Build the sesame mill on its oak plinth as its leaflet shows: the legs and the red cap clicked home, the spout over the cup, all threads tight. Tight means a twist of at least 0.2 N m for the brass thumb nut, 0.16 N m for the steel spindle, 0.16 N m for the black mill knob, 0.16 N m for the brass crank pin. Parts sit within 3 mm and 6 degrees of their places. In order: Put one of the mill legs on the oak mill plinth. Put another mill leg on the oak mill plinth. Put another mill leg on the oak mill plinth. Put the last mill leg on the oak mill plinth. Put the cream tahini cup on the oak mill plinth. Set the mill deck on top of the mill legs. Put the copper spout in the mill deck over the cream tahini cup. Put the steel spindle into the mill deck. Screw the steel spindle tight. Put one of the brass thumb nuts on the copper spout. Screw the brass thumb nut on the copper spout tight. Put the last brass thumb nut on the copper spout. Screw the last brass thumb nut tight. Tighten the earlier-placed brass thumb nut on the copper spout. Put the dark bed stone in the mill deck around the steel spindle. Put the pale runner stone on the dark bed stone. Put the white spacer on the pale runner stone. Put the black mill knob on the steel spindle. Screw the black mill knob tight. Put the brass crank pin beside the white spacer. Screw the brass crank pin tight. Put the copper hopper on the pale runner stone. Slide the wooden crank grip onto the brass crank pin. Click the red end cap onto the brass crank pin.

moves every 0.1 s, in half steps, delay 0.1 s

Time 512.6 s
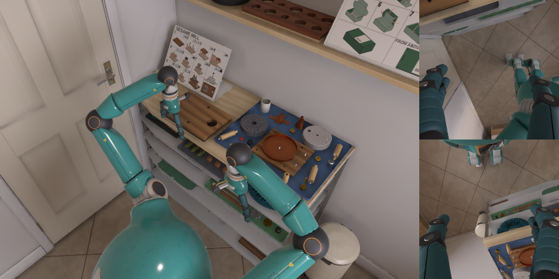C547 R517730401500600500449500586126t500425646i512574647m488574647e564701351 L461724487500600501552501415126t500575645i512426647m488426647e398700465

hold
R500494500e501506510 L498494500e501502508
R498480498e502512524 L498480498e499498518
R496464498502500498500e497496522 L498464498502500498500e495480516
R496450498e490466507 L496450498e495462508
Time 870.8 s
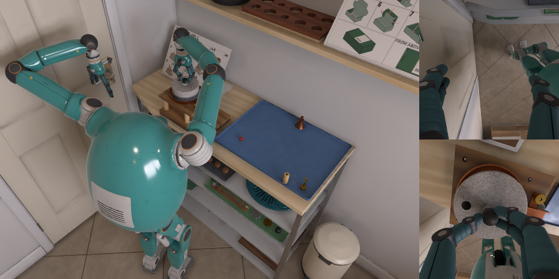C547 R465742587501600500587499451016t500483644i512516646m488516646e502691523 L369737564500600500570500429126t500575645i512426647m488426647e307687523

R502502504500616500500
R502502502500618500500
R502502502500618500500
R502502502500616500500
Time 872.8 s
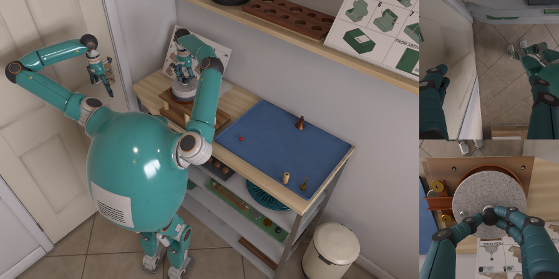C547 R466742587500600501422499563016t500483644i512516646m488516646e499681519 L369737564500600500570500429126t500575645i512426647m488426647e307687523

R502502502498460500500t500498500i500502500m500502500
R502502502498430500500t500497500i500503500m500503500
R500502502500402498500t500497500i500503500m500504500
R500500504500390498500t500497500
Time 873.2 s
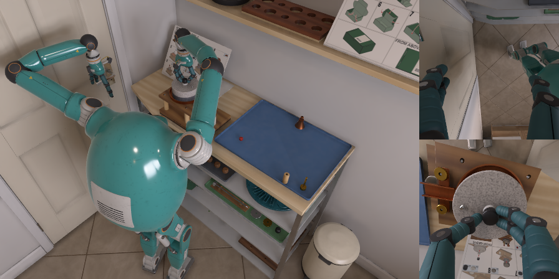C547 R466742587500600501407500536022t500480645i512520647m488519646e500683520 L369737564500600500570500429126t500575645i512426647m488426647e307687523

R500498502500388500500t500499500
R498500502500388500500
R498500502500388500500i500501500
R498500502500388500500t500499500m500501500
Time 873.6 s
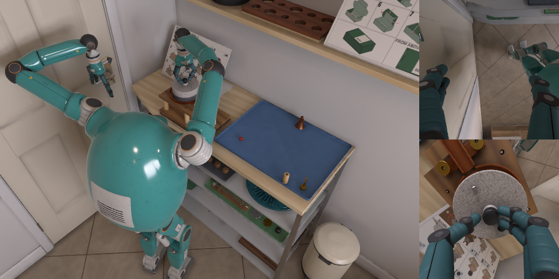C547 R466742588500600500410501457026t500478645i512521647m488522646e501686521 L369737564500600500570500429126t500575645i512426647m488426647e307687523

R498502502500388500500
R496500502500388500500t500498501i500501500
R496500500500388500500
R498500500502388500500
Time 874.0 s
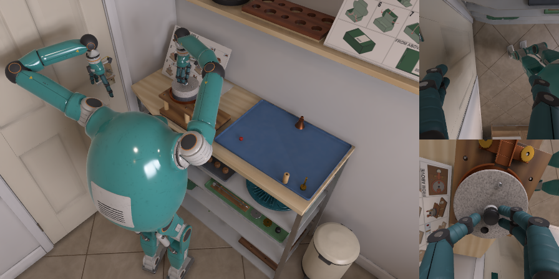C547 R466742588500600500471500404028t500477645i512522647m488522646e501689522 L369737564500600500570500429126t500575645i512426647m488426647e307687523

R498500500502386500500
R498500500500388500500
R498502498500388500500
R498502498500388500500
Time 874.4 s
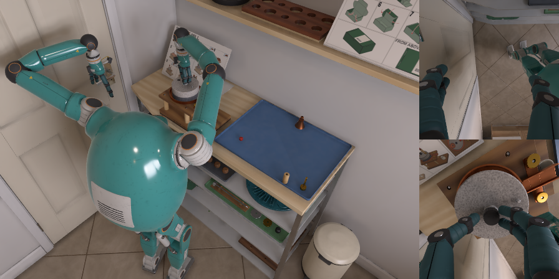C547 R465742588500600501551500414029t500476646i512523647m488523646e501691523 L369737564500600500570500429126t500575645i512426647m488426647e307687523

R500500498500388500500
R500500496500388500500
R500500496500388500500
R500500498500388500500
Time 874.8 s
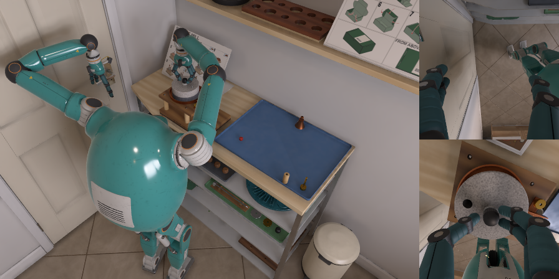C547 R465742587500600500598500480029t500476646i512523647m488523646e502693523 L369737564500600500570500429126t500575645i512426647m488426647e307687523

R500500498502388500500e504500500
R500500498500388500500
R502500498500386500500
R502502498500386500500
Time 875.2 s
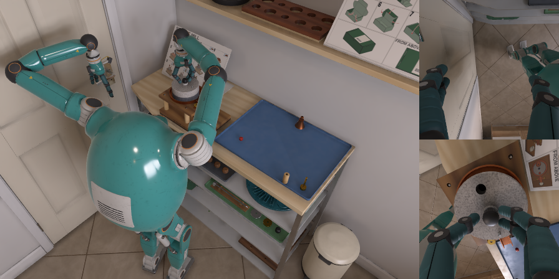C547 R465742587500600501581499558029t500476646i512523647m488523646e503693523 L369737564500600500570500429126t500575645i512426647m488426647e307687523

R504500500500388500500
R504500500500388500500
R502500500500396500500
R502500500500434500500
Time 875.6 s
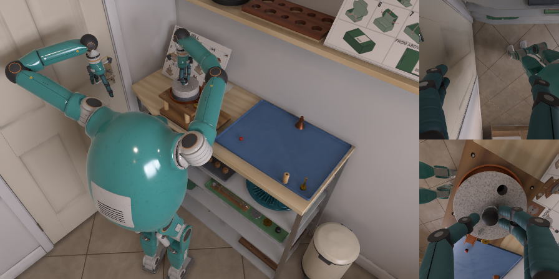C547 R465742587500600500511500599029t500476646i512523647m488523646e504695523 L369737564500600500570500429126t500575645i512426647m488426647e307687523

R500500500500476500500
R500500500500496500500
R500500500
Rt500505500i500496500m500496500
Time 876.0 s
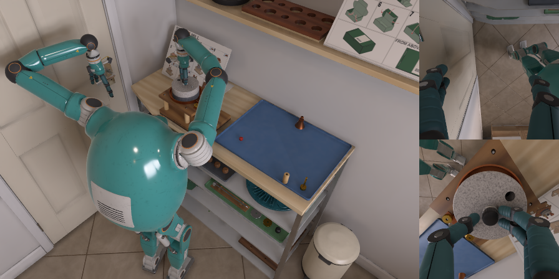C547 R465742587500600500482500598029t500476646i512523647m488523646e504696523 L369737564500600500570500429126t500575645i512426647m488426647e307687523

Ri500495500m500495500
Rt500505500i500495500
Rt500505500i500495500m500495500
Rt500501500i500499500m500499500
Rt500511495i500492497m500492497
Rt500522489i500483493m500484493
Rt500529484i500477490m500478490
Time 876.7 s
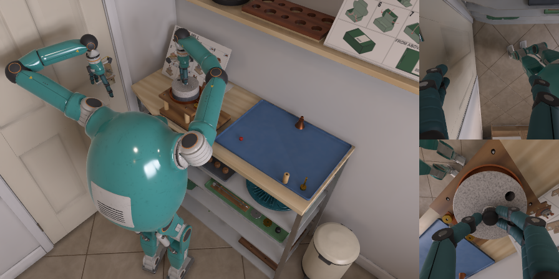C547 R465742587500600500482500598020t500481646i512518647m488518647e504696523 L369737564500600500570500429126t500575645i512426647m488426647e307687523

R500500502500508500500
R500500502500548500500t500527486m500479491
R498500502500590500500
R498500502500612500500
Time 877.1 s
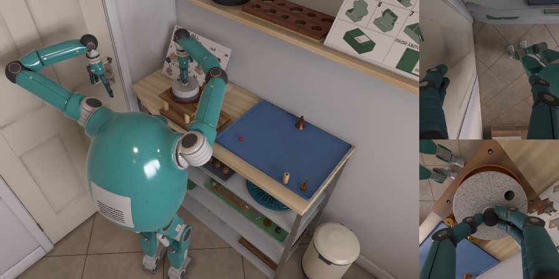C547 R465742587500600500496500600016t500483644i512516646m488517646e504696523 L369737564500600500570500429126t500575645i512426647m488426647e307687523

R498500502500616500500
R498500502500616500500
R498500502500616500500
R498500502500618500500
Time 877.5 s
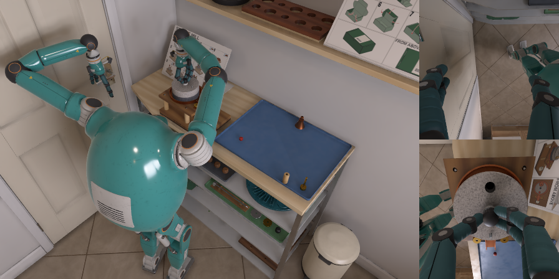C547 R465742587500600501572499570016t500483644i512516646m488517646e503695523 L369737564500600500570500429126t500575645i512426647m488426647e307687523

R500500502500618500500
R500500502500616500500e494486498
R500500504500616502500
R500498504500616502500
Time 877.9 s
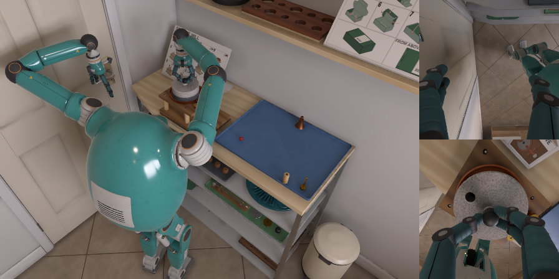C547 R465742587501600501600499491016t500484644i512516646m488517646e502693523 L369737564500600500570500429126t500575645i512426647m488426647e307687523

R500500502500616500500
R500500502500616500500
R500500502500618500500
R502500502500618500500
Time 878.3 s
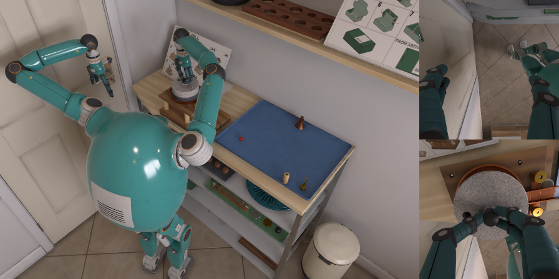C547 R465742588501600501559500419016t500484644i512516646m488517646e502691523 L370737564500600500570500429126t500575645i512426647m488426647e307687523

R502500502500616500500
R502500502500616500500
R502500502500616500500
R502500500502616500500
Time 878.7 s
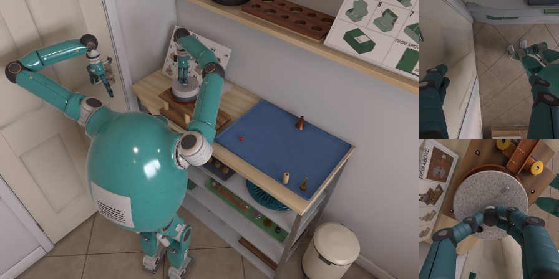C547 R466743588501600500477500403016t500484644i512516646m488517646e501689522 L369737564500600500570500429126t500575645i512426647m488426647e307687523

R502500500502616500500e498480494
R502500500500618500500
R500500500500618500500
R500500500500616500500
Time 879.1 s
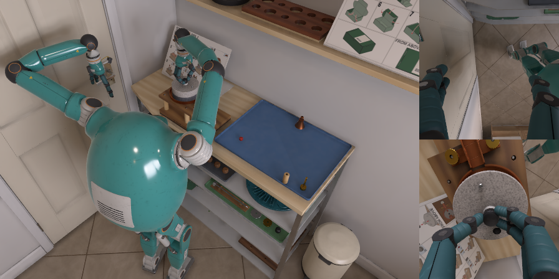C547 R466743587501600500411501455016t500484644i512516646m488517646e500686521 L369737564500600500570500429126t500575645i512426647m488426647e307687523

R500500500500616500500
R500500500500616500500
R500500500502608500500
R500500500500570500500
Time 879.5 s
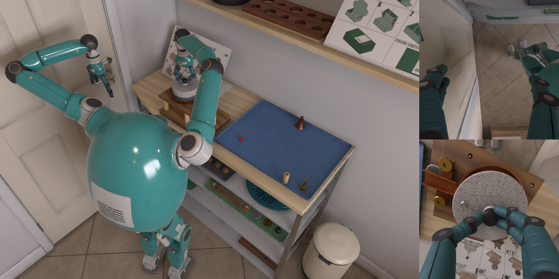C547 R466743587500600500407500538016t500484644i512516646m488517646e499683520 L369737564500600500570500429126t500575645i512426647m488426647e307687523

hold
R502500502500504500500
hold
hold
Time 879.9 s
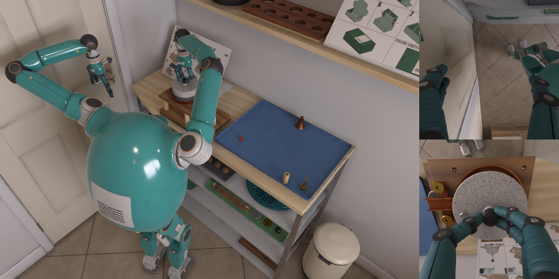C547 R466743587500600500423500564016t500484644i512516646m488517646e499682519 L369737564500600500570500429126t500575645i512426647m488426647e307687523

R502500502500494498500t500520491i500484494m500483494
R502500502500488498500t500507497i500494498m500494498
R502500502500476500500t500499500i500501500m500501500
R502500504500460500500t500498500i500502500m500502500
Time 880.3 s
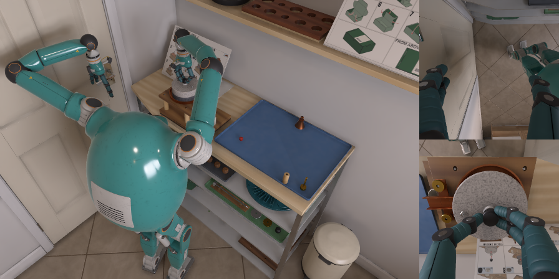C547 R466743587501600500421500561017t500483645i512517646m488517646e499682519 L369737564500600500570500429126t500575645i512426647m488426647e307687523

R502500504500430500500t500498500i500503500m500503500
R500500502500402500500t500498500m500503500
R500500502500390500500t500498500i500501500m500503500
R500500502500388500500m500501500
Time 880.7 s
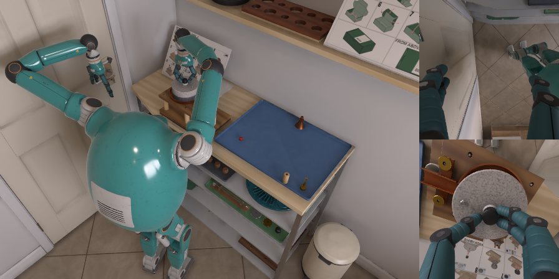C547 R466742587500600500401500517023t500480645i512520647m488520646e500684520 L369737564500600500570500429126t500575645i512426647m488426647e307687523

R498500502500388498500
R498500502500388498500
R498502502500388500500i500500499
R498500502500388500500
